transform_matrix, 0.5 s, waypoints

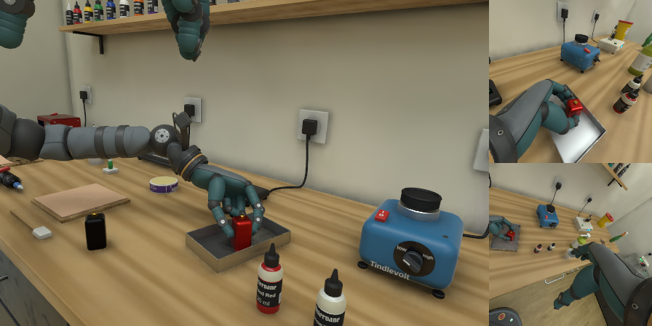R 380 46 309, 0 0 -100, 100 0 0, 96, tips 15 -12 123, 21 106 124, 4 106 125, -13 107 122, -28 104 102. L 514 285 36, 17 -68 -71, -97 -23 -1, 25, tips 15 -27 123, 24 -68 125, 6 -68 125, -10 -43 56, -22 -42 51. Camera 448 -190 286, 14 95 -27, 99 -13 5
right matrix: 0.000 1.000 -0.002 0.380 1.000 0.000 -0.002 0.046 -0.002 -0.002 -1.000 0.309; gripper: 0.096; thumb: 0.015 -0.012 0.123; index: 0.021 0.106 0.124; middle: 0.004 0.106 0.125; ring: -0.013 0.107 0.122; little: -0.028 0.104 0.102
left matrix: 0.157 -0.974 0.166 0.514 -0.697 -0.228 -0.680 0.285 0.700 -0.009 -0.714 0.036; gripper: 0.025; thumb: 0.015 -0.027 0.123; index: 0.024 -0.068 0.125; middle: 0.006 -0.068 0.125; ring: -0.010 -0.043 0.056; little: -0.022 -0.042 0.051

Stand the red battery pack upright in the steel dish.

right matrix: -0.001 1.000 -0.002 0.380 1.000 0.001 -0.003 0.046 -0.003 -0.002 -1.000 0.309
left matrix: 0.160 -0.974 0.163 0.514 -0.698 -0.228 -0.678 0.285 0.698 -0.006 -0.716 0.034; gripper: 0.037; thumb: 0.015 -0.019 0.124; index: 0.024 -0.076 0.125; middle: 0.006 -0.075 0.125; ring: -0.010 -0.042 0.058; little: -0.022 -0.041 0.052
